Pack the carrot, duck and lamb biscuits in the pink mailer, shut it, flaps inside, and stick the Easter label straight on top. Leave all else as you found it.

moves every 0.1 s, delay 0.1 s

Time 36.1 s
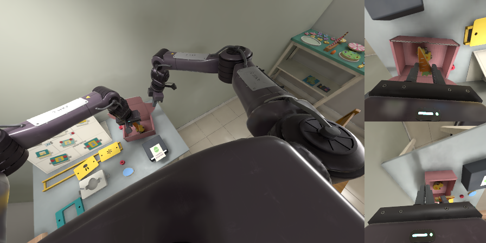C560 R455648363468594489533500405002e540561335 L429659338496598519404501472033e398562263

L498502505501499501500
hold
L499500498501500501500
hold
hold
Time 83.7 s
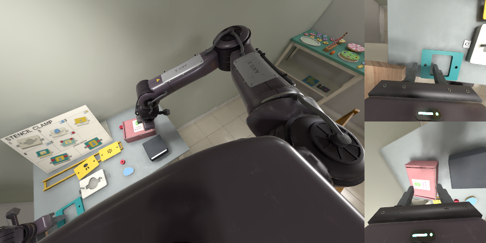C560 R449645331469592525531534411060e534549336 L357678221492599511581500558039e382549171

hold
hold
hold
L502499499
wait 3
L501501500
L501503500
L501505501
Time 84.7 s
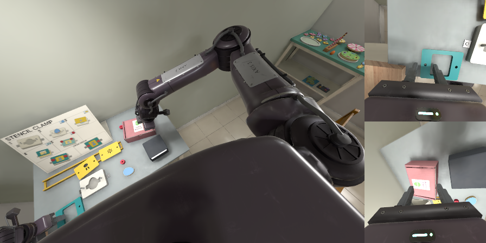C560 R449645331469592525531534411060e534549337 L357678221492599511581500558039e382549171

L501506501500500500497
L501505501
hold
L501500500
L501500499500500501497
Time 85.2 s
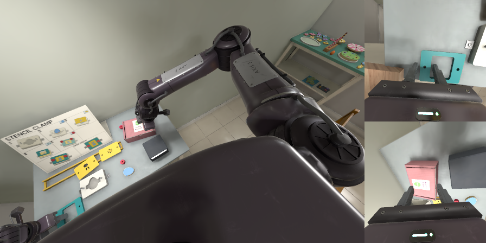C560 R449645331469592525531534411060e535549336 L357681222492599511581500558036e381551173

hold
L501499500500500500497
hold
L501499500500500500497
hold
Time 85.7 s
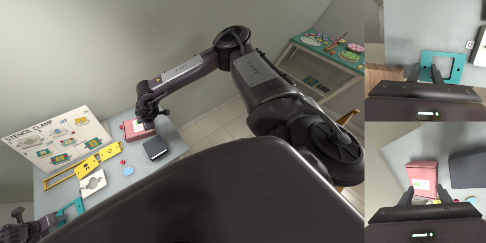C560 R449645331469592525531534411060e534549337 L357681222492599511581500558030e381551174

L502499499500500500497
hold
L501499500
hold
L501497500
L501495500
L499493500501499500500
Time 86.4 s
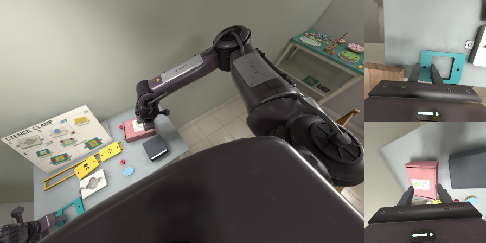C560 R449645331469592525531534411060e535549336 L357681222492599511581500558027e381551173

L496493502501498500500
L491494504500495500500
L487496507500493500500
L484498508500492500500
L483499507500491500500
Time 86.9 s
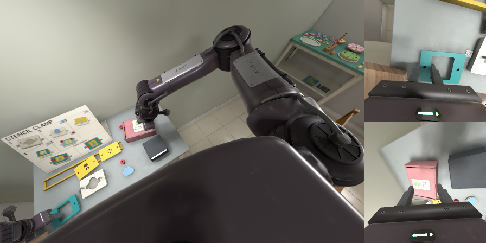C560 R449645331469592525531535411060e534549337 L352678224491599511576500565027e381551174

L485500506500492500500
L489501505500494501500
L494503503500497501500
L498504501500499500500
L500504500
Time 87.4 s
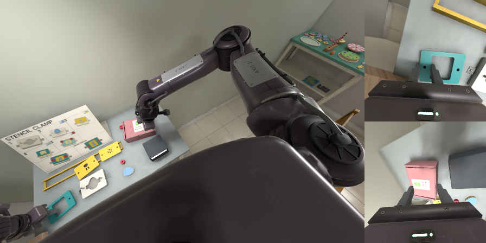C560 R449645331469592525531534411060e535549336 L345680227490599510569500573027e379553178

L501502500
hold
L501500499500499500512
hold
L502499499
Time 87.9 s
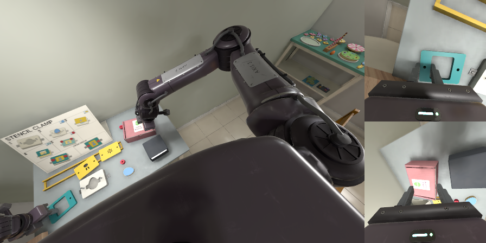C560 R449645331469592525531534411060e535549336 L345681227490599510568500573027e379554179

hold
hold
hold
L501495500
L501491500
L503483500
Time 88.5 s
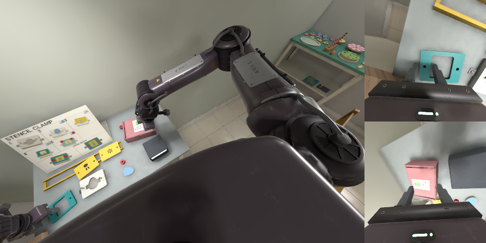C560 R449645331469592525531534411060e535549336 L345680227490599510568500573039e379554179

L505475500500501500521
L508466502
Re499501500 L513461502500500500500e512491479
Re498497500 L515458503e513493478
L515460503
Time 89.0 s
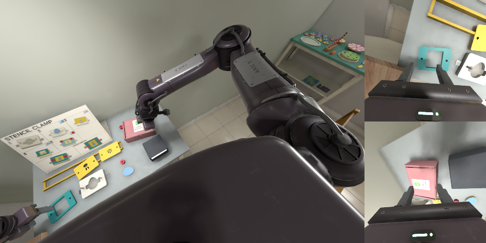C560 R449644331469592525531534411060e535548336 L349663228490599510568500573060e383548170

L511470502
L507482501
L503491501
L502497500
hold
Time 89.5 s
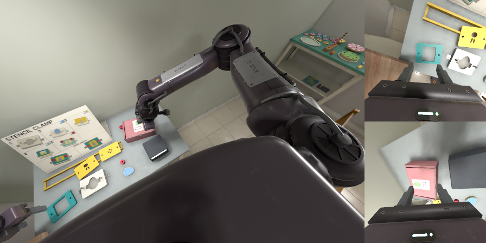C560 R449645331469592525531534411060e534548336 L352653229490599510568500573060e388547164

hold
hold
hold
hold
hold
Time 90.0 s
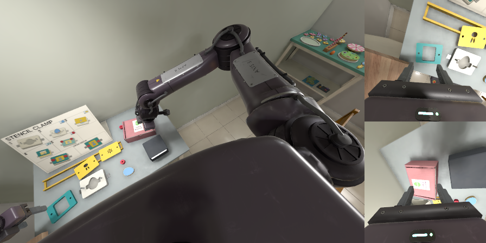C560 R449645331469592525531534411060e534548336 L353653229490599510568500573060e388547163

hold
hold
hold
hold
hold
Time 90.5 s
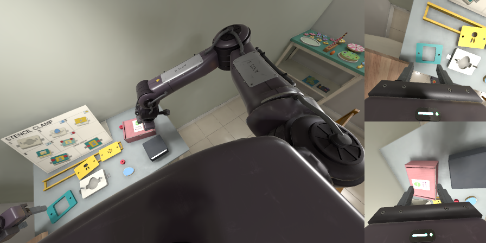C560 R449645331469592525531534411060e534548336 L353653229490599510568500573060e388547163

done
